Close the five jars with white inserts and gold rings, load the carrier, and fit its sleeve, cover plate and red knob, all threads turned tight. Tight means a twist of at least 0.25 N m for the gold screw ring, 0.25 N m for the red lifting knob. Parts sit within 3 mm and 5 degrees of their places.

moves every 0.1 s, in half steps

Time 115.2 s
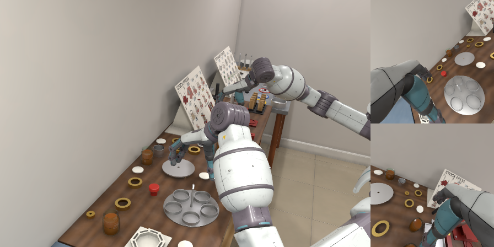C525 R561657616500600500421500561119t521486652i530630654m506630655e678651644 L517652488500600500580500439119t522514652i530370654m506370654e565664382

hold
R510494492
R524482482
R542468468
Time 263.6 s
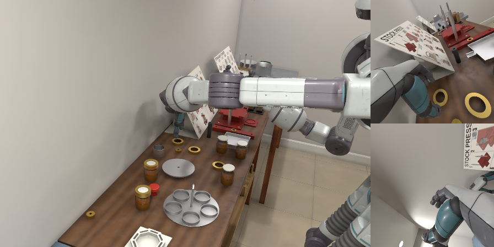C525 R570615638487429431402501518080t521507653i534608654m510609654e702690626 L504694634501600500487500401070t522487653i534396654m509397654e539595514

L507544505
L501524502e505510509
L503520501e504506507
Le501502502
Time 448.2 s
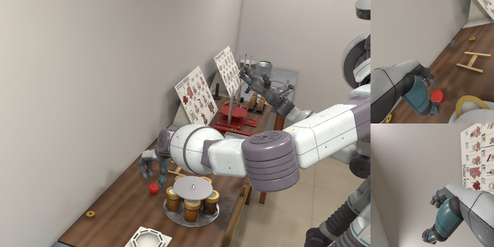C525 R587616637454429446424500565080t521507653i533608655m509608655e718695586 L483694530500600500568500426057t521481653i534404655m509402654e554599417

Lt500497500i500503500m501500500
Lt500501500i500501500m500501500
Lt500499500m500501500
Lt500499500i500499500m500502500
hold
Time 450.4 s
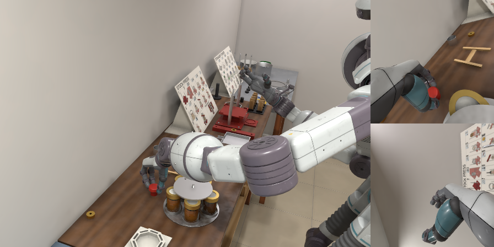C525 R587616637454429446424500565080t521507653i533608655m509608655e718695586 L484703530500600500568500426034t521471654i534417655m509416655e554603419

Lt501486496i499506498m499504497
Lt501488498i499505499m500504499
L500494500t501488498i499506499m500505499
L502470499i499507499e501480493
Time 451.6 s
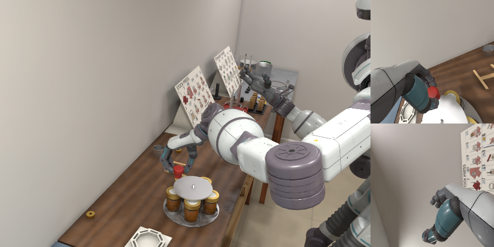C525 R588616637454429446424500565080t521507653i533608655m509608655e718695586 L508672517499600501600501498032t521469653i534418654m509416654e565599404

L585476455496418497500e488506516
L566490466496438497500e482496521
L541502479496462497500e484498520
L520510491496480497500
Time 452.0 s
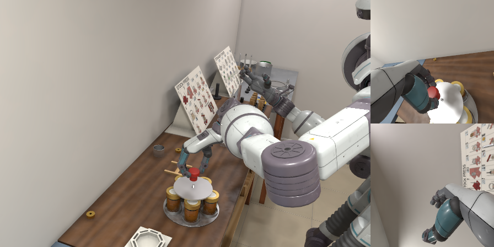C525 R588616637454429446424500565080t521507653i533608655m509608655e718695586 L519669511499600501594500534032t521469653i534418654m509416654e563599406

L509508495496490497500
L503502498
hold
hold
hold
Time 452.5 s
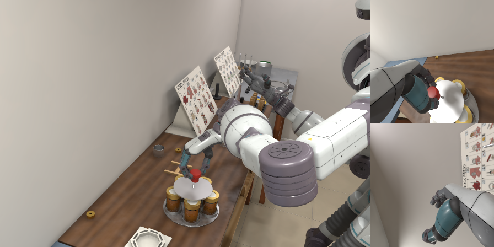C525 R587616637454429446424500565080t521507653i533608655m509608655e718695586 L521670510500600500592500538032t521469653i534418654m509416654e562600407

hold
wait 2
L498508508
L496516514
L497522511502500499500
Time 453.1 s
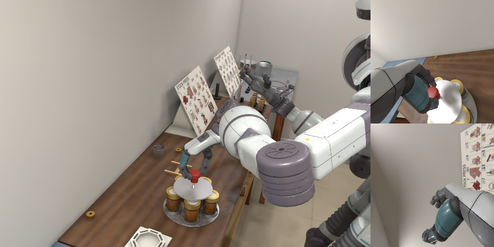C525 R587616637454429446424500565080t521507653i533608655m509608655e718695586 L520672512500600500592500538032t521469653i534418654m509416654e561601409

L497520504
L499512498
Lm500508497
hold
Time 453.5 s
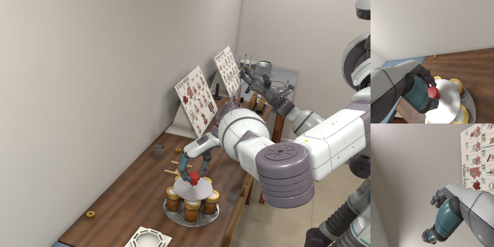C525 R587616637454429446424500565080t521507653i533608655m509608655e718695586 L520675512501600501592499538032t521469653i534418654m509416654e561602409

L500500500
hold
L500502500
L500504500
L500506500
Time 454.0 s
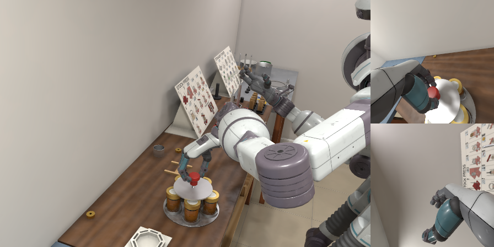C525 R587616637454429446424500565080t521507653i533608655m509608655e718695586 L520675512501600501592499538032t521469653i534418654m509416654e561603409

L500508500
L500508500
L500510500
L500510500
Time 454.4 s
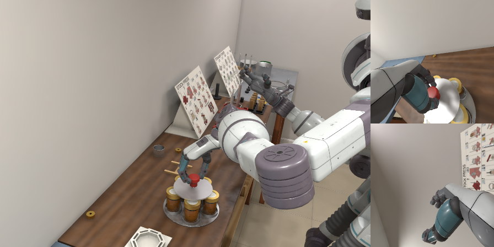C525 R587616637454429446424500565080t521507653i533608655m509608655e718695586 L520677512501600501592499538032t521469653i534418654m509416654e561603409

L500512500
hold
hold
hold
L500504500500500500500
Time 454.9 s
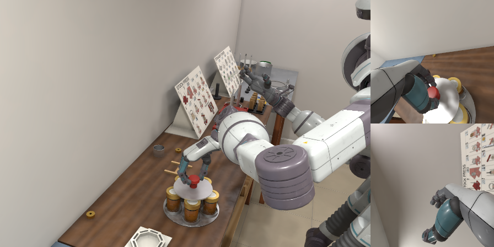C525 R588616637454429446424500565080t521507653i533608655m509608655e718695586 L520678512500600501592499538032t521469653i534418654m509416654e561604409

L500504500500504500500t502485497m499507498
L500504500500528500500e514484476
L500504500500554500500
L499504498500574500500
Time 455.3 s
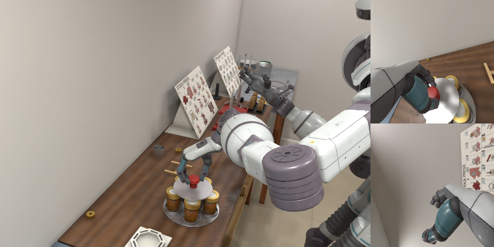C525 R588616637454429446424500565080t521507653i533608655m509608655e718695586 L520678512500600500599500514032t522469653i533418654m508417654e564601405

L499504498502584499500t501486497i499507499m500506498
L499504498502588499500e553462439
L499504498502588499500m500505498
L499504498502582499500t500486497
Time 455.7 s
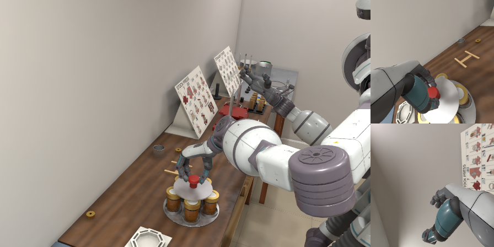C525 R588616637454429446424500565080t521507653i533608655m509608655e718695586 L520678512501600499592499461032t522470653i533418655m508417654e574594393

L499504498503576498500
L499504498503570498500
L497504499502564499500e503478494
L497504499502560499500
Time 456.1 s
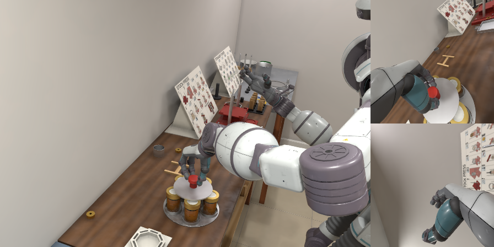C525 R588616637454429446424500565080t521507653i533608655m509608655e718695586 L520678512500600499557499418032t522470653i533418655m508417653e578590390

L497504499502558499500e487480509
L497504499502556499500
L497504499500556500500
L498504501500558500500
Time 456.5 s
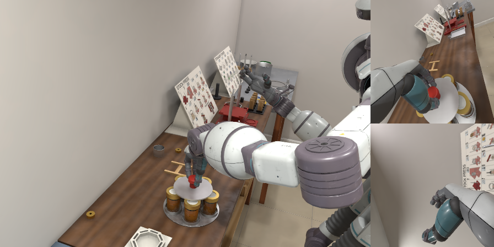C525 R588616637454429446424500565080t521507653i533608655m509608655e718695586 L520678512500600499521500402032t523469653i534418655m508417654e575588391

L497504502501564497500e468500529
L497504502501568497500t498487497m501505499
L497504502499574498500
L497504504500582500500e452514554
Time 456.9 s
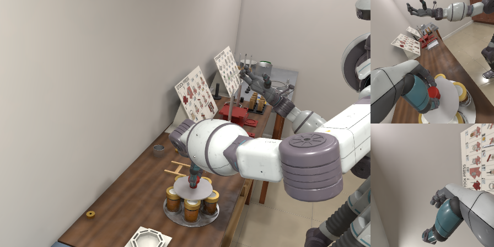C525 R588616637454429446424500565080t521507653i533608655m509608655e718696586 L520678512500600499478499402032t523470653i534418655m509417654e569589398

L497504504500588500500
L497504504499588498500
L497504504499588498500e443510575
L498502505499588498500
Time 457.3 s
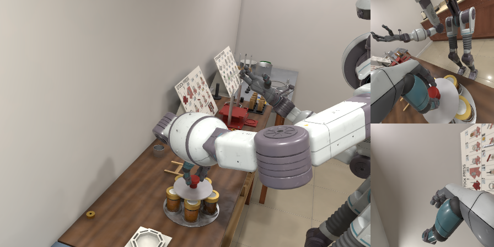C525 R588616637454429446424500565080t521507653i533608655m509608655e718695586 L520678511500600500421500439032t522470653i534418655m509417654e558592410

L498502505498588501500e449502576
L498504505498588501500
L498504505497588499500e457496574
L499502507497588499500
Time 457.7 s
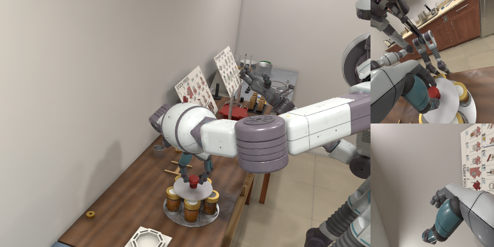C525 R588616637455429446424500565080t521507653i533608655m509608655e718695586 L520678511500600500400500497032t523470653i534418655m509417654e549592424

L499504507498588501500
L501504506498588501500t497486497i499507498e475490557
L501504506498588501500
L501504506498586501500
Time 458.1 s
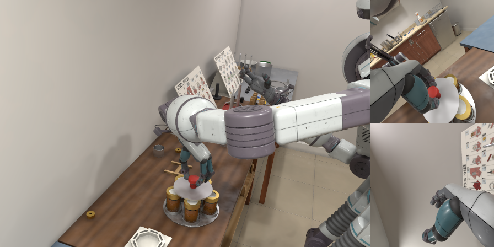C525 R587615637455429446424499565080t521507653i533608655m509608655e718695586 L520678511499600501413499549032t523469653i534417655m509416654e544590435

L501504506498580501500e484484534
L501502506498570501500e483458532
L503502505498546501500
Le493480513
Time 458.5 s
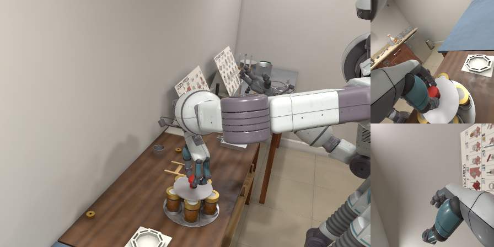C525 R587616637454429446424500565080t521507653i533608655m509608655e718695586 L520678512499600500446500584032t523468653i534417655m509416654e541584440

Lt496488497
hold
Lt497490498i499507498m500505498
L503500505t499496499i500502499m500502499
L503498505t501500500i500499500m500500501
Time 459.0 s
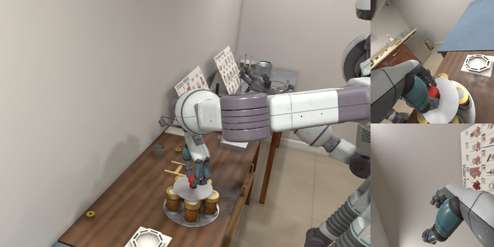C525 R587616637454429446424500565080t521507653i533608655m509608655e718695586 L520678511499600500446500584032t522469653i535417655m510415654e541583440

Lt500501500m500499500
L502498503t500501500i499500500
Lt500501500i499500500m500499499
L501500502500496500500t500503500i499498500m500498500
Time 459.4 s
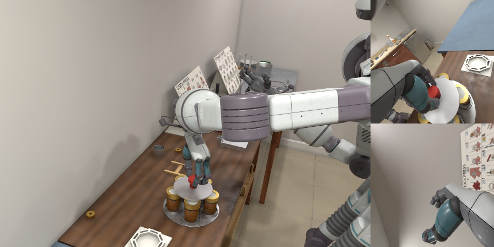C525 R587616637454429446424500565080t521507653i533608655m509608655e718695586 L520678512499600500446500584036t523470653i534414655m510413654e541583440

L500500500500472500500t500506500i500493500m500494500
L499500498502444499500t499507500i499490499m500493500
L498500497502424499500i499492499e510514476
L500500496502416499500i500498499
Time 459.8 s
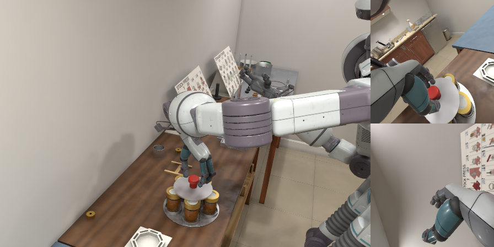C525 R587616637454429446424500565080t521507653i533608655m509608655e718695586 L520678512499600500421499561050t522477653i534405654m510407654e542585438

L500500496500412500500i500501500e518510458
L500502496501410497500
L499500498502410499500e528508443
L499500498502410499500
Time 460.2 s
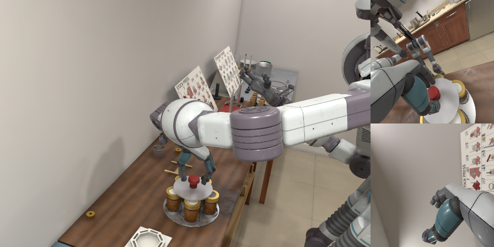C525 R587616637454429446424500565080t521507653i533608655m509608655e718695586 L520678511499600499400499502051t522477653i534406654m510406654e547588428

L501498497502410499500e538502429
L503502496502410499500
L501500497503410501500e549498423
L502498499503410501500
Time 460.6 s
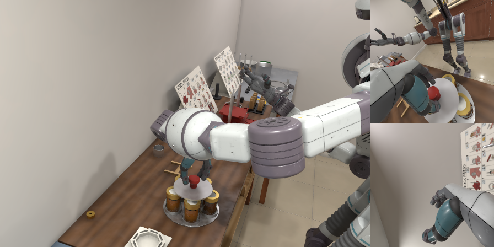C525 R587616637454429446424500565080t521507653i533608655m509608655e718695586 L520678511500600498424499435051t522477653i534406654m510406654e555588414

L502500499503410501500
L502502499503410501500e558492427
L502500499504414503500
L503498501504418503500
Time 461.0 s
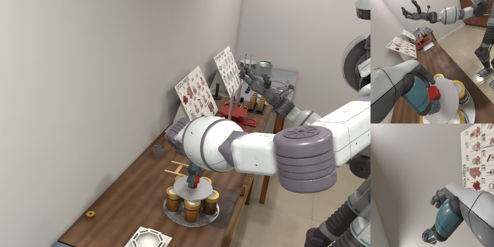C525 R587616637454429446424500565080t521507653i533608655m509608655e718695586 L520678511501600499477499403051t522478653i534406654m510406654e566586400

L503500501503424501500e542484456
L500500500501434502500
L500500500501440502500
L503502501501444502500
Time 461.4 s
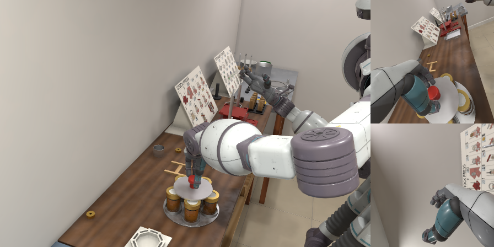C525 R587616637454429446424500565080t521507653i533608655m509608655e718695586 L520678511501600499524499403051t522478653i534406654m510406654e573583393

L503500501501446502500
L501500502501446502500
L501500502501444502500
L500500500499442503500
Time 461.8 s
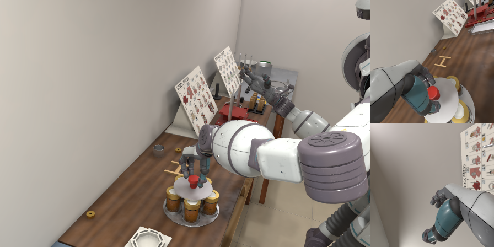C525 R587616637454429446424500565080t521507653i533608655m509608655e718695586 L521678512502600500555499417051t522478653i534406654m510406654e576584391

L500498500499442503500
L500500500499438503500
L501500502499430503500
L499500503499422503500
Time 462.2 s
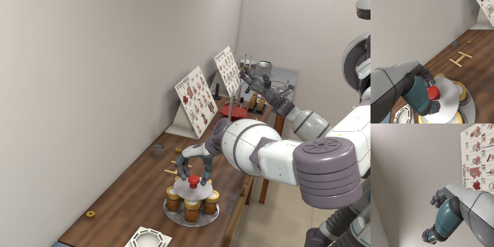C525 R587616637454429446424500565080t521507653i533608655m509608655e718695586 L520678512501600501590499456051t522478653i534406654m510406654e575588392

L499500503499416503500e454522546
L499500503498412501500
L499500503497410502500
L501500502496412500500e435528581
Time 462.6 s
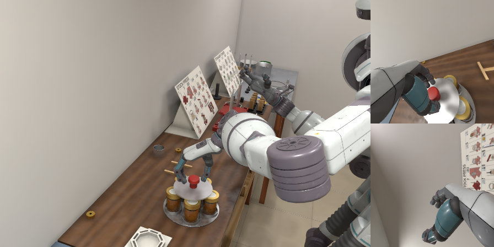C525 R587616637454429446424500565080t521507653i533608655m509608655e718695586 L520678512500600502600500509051t522478653i534406654m510406654e565594402

L501502502496420500500
L499498503496434500500
L502500499496460500500
L502500499
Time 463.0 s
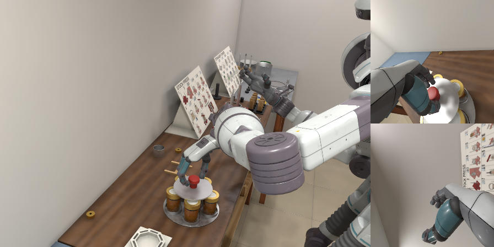C525 R587616637454429446424500565080t521507653i533608655m509608655e718695586 L520678512500600501585500553051t522478653i534406654m510406654e556598414

hold
hold
Lt500498500i500502500m499502500
Lt500495500i500505500m499505500
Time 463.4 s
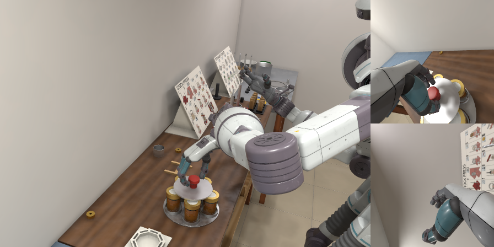C525 R587616637454429446424500565080t521507653i533608655m509608655e718695586 L520678512500600500584500554049t522477653i533407654m509407654e556599415

L500500500500502500500t500491500i500508500m500508500
Lt499489500i500510500m500510500
L502500499500502500500t500499500i500501500m500501500
L500502500500506500500t500496499i500500499m500500499e501492497
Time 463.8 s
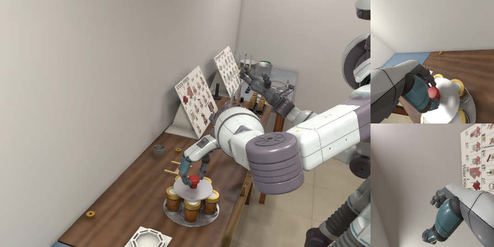C525 R587616637454429446424500565080t521507653i533608655m509608655e718695586 L520678512500600500585500553035t522470654i534415655m509415654e556599415

L499502498499530498500t500491497i499501499m500502498e515482473
L499502498500558500500t501488497i499504499m500504498
L501500497500578500500m500504499
L500500496502586499500t500488498i500504500m500505500e558470422
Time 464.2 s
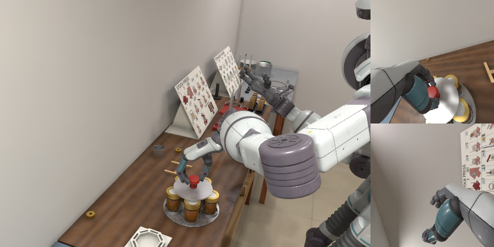C525 R588616637454429446424500565080t521507653i533608655m509608655e718695586 L520678512500600499599500512033t523468652i533415654m509414653e562595406

L500500496502590499500t499489498
L500500496503590501500m500505499
L498502497504586500500e555472442
L498502497503582498500t498487497i500506499m500506498
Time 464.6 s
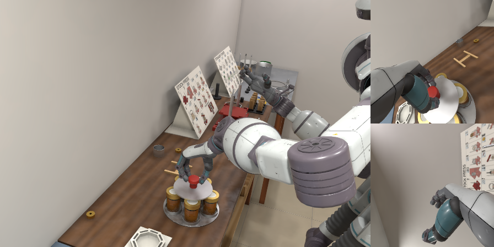C525 R588616637454429446424500565080t521507653i533608655m509608655e718695586 L521678512500600499588500452033t523468653i533416654m509415654e573589394

L498502497502574499500
L498502497502568499500
L498502497501564497500e503472494
L498502497501558497500
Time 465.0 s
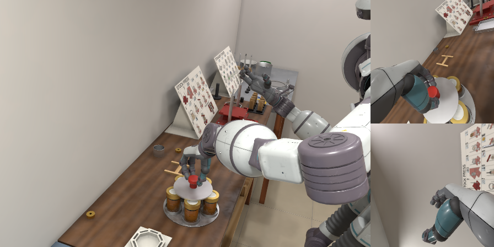C525 R588616637454429446424500565080t521507653i533608655m509608655e718695586 L521678512500600499555499417032t523468653i534416654m509415654e576585390

L499502498502554499500
L499502498502554499500
L499502498501554497500e480490518
L497502499501556497500
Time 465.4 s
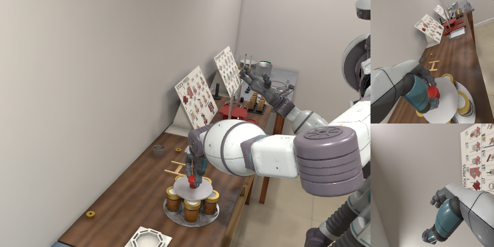C525 R588616637454429446424500565080t521507653i533608655m509608655e718695586 L521678511499600500525500403032t522468653i534416654m509414654e574582392

L497500499499558498500e472498527
L497500499499562498500
L498500501499570498500
L498500501502580499500e455512548
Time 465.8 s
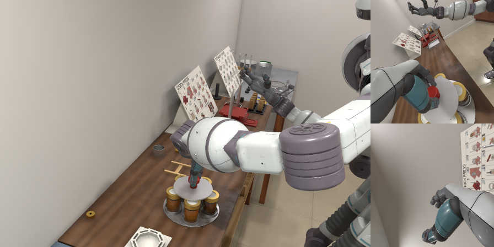C525 R587616637454429446424500565080t521507653i533608655m509608655e718695586 L520678511499600500474500403032t522468653i534416654m509414654e568583398

L498500501502586499500
L498500501499590498500
L499500503497590499500e442506578
L499500503497590499500
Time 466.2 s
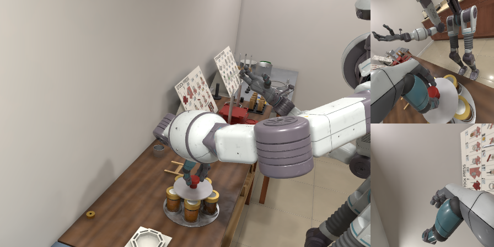C525 R587616637455429446424500565080t521507653i533608655m509608655e718695586 L520678511499600501422500438032t522468653i534416654m509414654e558585410

L499500503497590499500e447498582
L499500503497592499500
L499500503497592499500e456494577
L499500503497592499500
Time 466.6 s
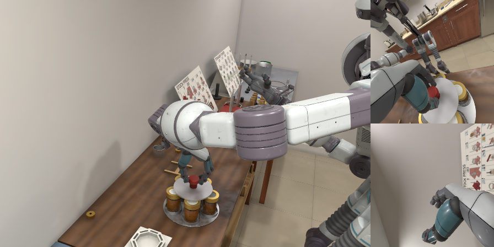C525 R587616637454429446424500565080t521507653i533608655m509608655e718695586 L520679511500600501401500489032t522468653i534416654m509414654e548585425

L502500503497590499500e467490569
L502500503498590501500
L502500503498590501500e479484553
L502500503498590501500
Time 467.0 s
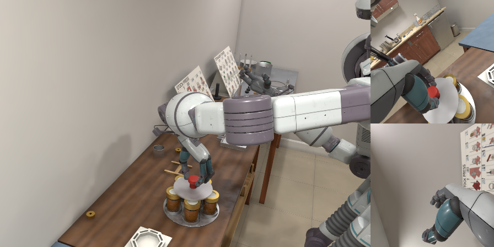C525 R587616637454429446424500565080t521507653i533608655m509608655e718695586 L519678511500600501418500558032t522468653i534417654m509415654e543583436

L502500503498582501500e487482535
L504500503498568501500
L503500501498542501500
hold
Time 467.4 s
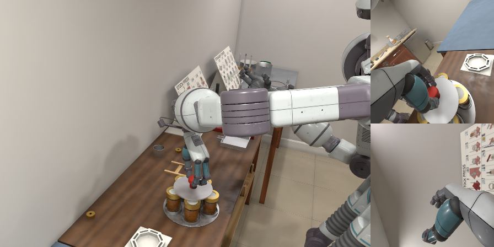C525 R587616637454429446424500565080t521507653i533608655m509608655e718695586 L519679511500600501447500585032t522468653i534417654m509415654e541580441

hold
Lt500488498
Lt500494499i499502499m500503499
L503498501t500500499i500499500m500499500
L503498501500498500500t500501500
L503498501500494500500i500499500m500499500
L500500500500470500500t499500500i500499500m500499500
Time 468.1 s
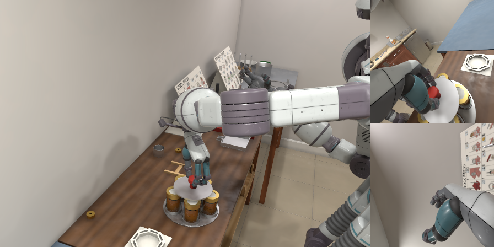C525 R587616637454429446424500565080t521507653i533608655m509608655e718695586 L520678511500600500446500584036t523471653i534415654m509414654e541581441

L500500500500442500500t500501500i500498500m500498500e504510486
L499500498500422500500t500505500i500494500m500495500
L501500497500414500500t500507500i500491500m500493500e513514465
L500500496502412499500t499506500i500493500m500495500
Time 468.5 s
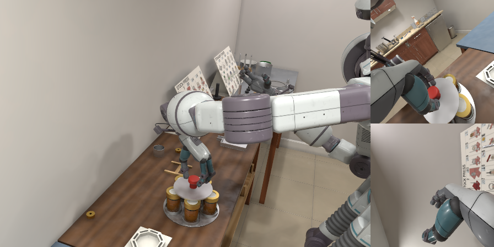C525 R587616637454429446424500565080t521507653i533608655m509608655e718695586 L520678511499600499412500548045t522474653i534409654m509409654e542583437

L501500497502410499500i500497500e524510448
L501500497502410499500
L499500498502410499500e534506433
L501502497502410499500
